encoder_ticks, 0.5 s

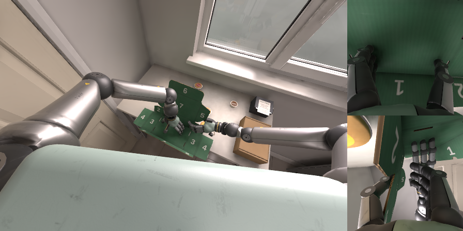R joints 62 52 -124 100 20 17 -30, 447 -73 85, 28 88 -38, -94 34 10, 34, tips 0 -32 145, 23 19 147, 0 19 147, -23 19 147. L joints 69 19 -105 93 -67 -22 50, 433 54 17, 2 -2 -100, 37 93 -1, 126, tips 0 77 144, 23 -75 146, 0 -74 146, -23 -74 147. Torso joints 896. Base. Head 7 61. Camera 116 6 755, 48 6 -88, 12 -99 0
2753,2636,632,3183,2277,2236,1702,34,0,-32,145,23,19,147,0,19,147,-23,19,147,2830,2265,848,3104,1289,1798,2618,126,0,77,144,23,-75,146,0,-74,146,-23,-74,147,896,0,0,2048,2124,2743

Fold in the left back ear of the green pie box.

2762,2631,634,3192,2264,2225,1702,19,0,-27,145,23,19,147,0,19,147,-23,19,147,2824,2251,855,3046,1309,1820,2589,118,0,65,149,23,-69,148,0,-72,148,-23,-74,147,895,0,0,2048,2124,2743
